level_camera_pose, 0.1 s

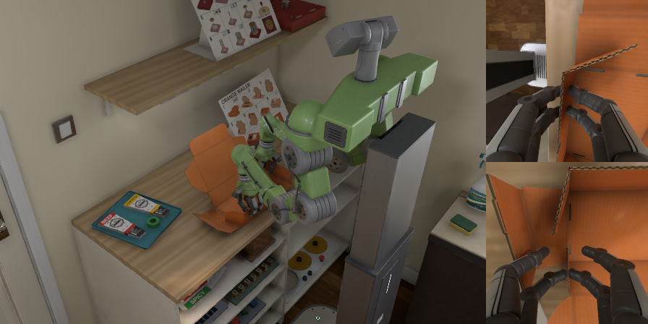R 81 1281 1708, -8 99 7, -66 0 -75, 49, tips 19 -34 147, 18 31 147, -18 8 141, -18 -7 140. L 33 1307 1489, 14 98 -12, -77 19 61, 0, tips 18 7 146, 18 -6 145, -18 -8 146, -18 5 145. Base. Camera 1357, 0 58 81, 100 0 0
R520820677492599507434500425049t500500500i500500500m500500500r500500500 L508827622514598488423519561000t500500500i500500500m500500500r500500500 B500500500

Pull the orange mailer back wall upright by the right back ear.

R522821676493600506433500426049m500489494r500510495 L508827622515598488423519560000t500479488i500535474m500537473r500471481
